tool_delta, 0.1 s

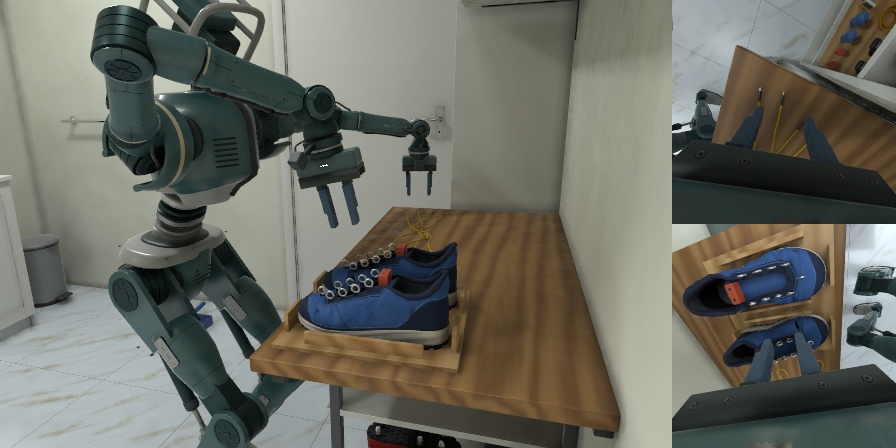R 7 241 902, 23 97 1, -93 22 30, 30. L 269 367 1704, 0 100 0, 99 0 -11, 56. Base. Camera 435, -1 27 96, 100 3 0

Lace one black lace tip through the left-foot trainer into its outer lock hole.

R500500500500500500500 L507501522500500492500 B500500500
